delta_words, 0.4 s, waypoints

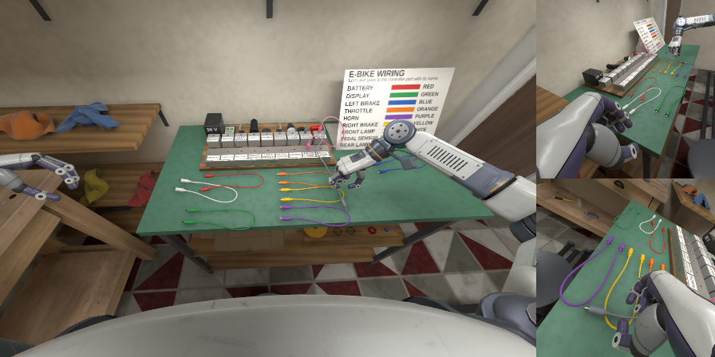R 254 499 346, -1 98 -19, -100 0 3, 13, tips 17 28 107, 17 67 108, 6 43 74, -10 40 66, -22 40 60. L -495 356 241, 50 84 -22, -61 15 -78, 24, tips 15 -28 124, 21 -66 125, 4 -66 125, -12 -67 122, -27 -69 109. Base. Camera 539, 0 79 61, 100 0 0

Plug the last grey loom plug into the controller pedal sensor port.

R right 1 down 16 near 30 tipnear 9 ccw 10 tipright 1t500499500i500500500m500500500r500500500l500500500 L right 0 close 1t500500500i500500499m500501500r500500500l500500500 B500500500
